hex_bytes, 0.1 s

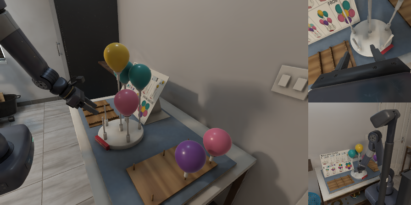R -265 351 611, 64 72 28, 42 -2 -91, 65. Base. Camera 1340, 2 45 90, 100 -5 0

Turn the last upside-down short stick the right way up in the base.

7F37F2848804807804709800800800
